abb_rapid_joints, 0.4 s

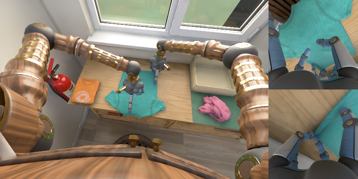R joints 20 77 -114 71 84 -63 -35, 748 -78 870, 0 0 -100, 1 100 0, 0, tips 0 -11 179, 116 0 177, 1 8 178, -116 0 177. L joints 35 81 -120 122 64 -71 4, 482 77 932, 1 0 -100, 0 100 0, 37, tips 0 28 179, 146 0 157, 0 -28 179, -146 0 157. Torso joints 485. Base. Camera 103 11 1710, 46 7 -88, 15 -99 0
T_ROB_R: MoveAbsJ [20.3,77.1,-114.2,71.2,84.5,-63.1,-34.5], vmax, fine, tool0;
T_ROB_R: g_MoveTo 0.0;
T_ROB_R: Set_thumb [0.0,-10.6,179.5];
T_ROB_R: Set_index [116.0,-0.1,176.7];
T_ROB_R: Set_middle [0.6,8.3,178.0];
T_ROB_R: Set_ring [-115.6,0.2,177.2];
T_ROB_L: MoveAbsJ [35.0,80.6,-119.6,121.8,64.5,-71.0,3.5], vmax, fine, tool0;
T_ROB_L: g_MoveTo 36.8;
T_ROB_L: Set_thumb [0.0,28.3,178.9];
T_ROB_L: Set_index [146.3,-0.2,157.4];
T_ROB_L: Set_middle [0.1,-28.1,178.9];
T_ROB_L: Set_ring [-146.1,0.1,157.0];
Set_torso [484.8];
Set_base [0.0,0.0,0.0];

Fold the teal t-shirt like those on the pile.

T_ROB_R: MoveAbsJ [20.3,77.1,-114.1,71.2,84.5,-63.1,-34.5], vmax, fine, tool0;
T_ROB_R: Set_thumb [0.0,16.7,160.5];
T_ROB_R: Set_index [116.7,-0.1,176.6];
T_ROB_R: Set_middle [-0.3,-27.6,150.1];
T_ROB_R: Set_ring [-116.0,0.2,176.8];
T_ROB_L: MoveAbsJ [26.4,76.8,-116.8,120.7,63.7,-74.9,10.6], vmax, fine, tool0;
T_ROB_L: g_MoveTo 36.7;
T_ROB_L: Set_thumb [0.0,28.1,178.9];
T_ROB_L: Set_index [145.5,-0.2,157.0];
T_ROB_L: Set_middle [0.1,-28.5,178.8];
T_ROB_L: Set_ring [-146.1,0.1,156.9];
Set_base [0.0,0.1,0.0];
